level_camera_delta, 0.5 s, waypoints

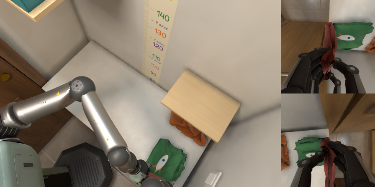R 125 932 -135, 22 96 -15, -62 1 -79, 5, tips 0 -10 144, 23 6 146, 0 13 148, -23 6 145. L 30 931 -62, 33 91 -26, 63 0 78, 4, tips 0 10 143, 23 -8 145, 0 -13 147, -23 -8 145. Base. Camera 1176, 1 94 35, 100 -1 0

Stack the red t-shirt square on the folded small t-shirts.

R574560593490502507495t500510496i500496499m500489496r500497499 L576558592491503506496t500493496i500501499m500508497r500502499 B500500500
